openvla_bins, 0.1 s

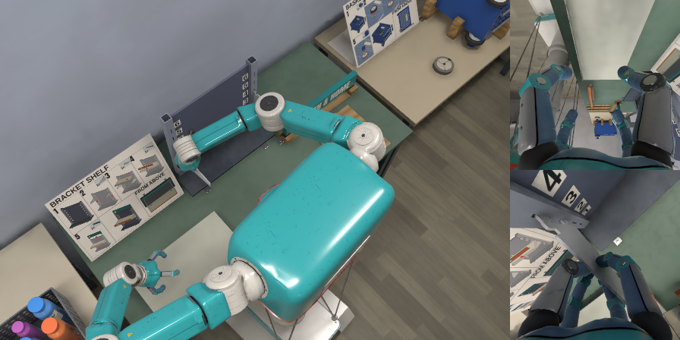R -235 -20 1770, -11 21 97, 62 78 -10, 0, tips 0 -3 121, 11 0 122, 0 4 122, -6 0 123. L -285 314 1555, 37 11 92, -93 3 37, 80, tips 0 47 124, 47 0 123, 0 -47 123, -47 0 123. Base. Camera 1788, 1 -45 -89

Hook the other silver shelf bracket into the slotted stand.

127 127 129 128 128 128 0 128 128 128 128 128 128 128 128 128 128 128 128 128 128 128 128 128 128 162 128 128 128 128 128 128 128 128 128 128 128 128 128 128 128
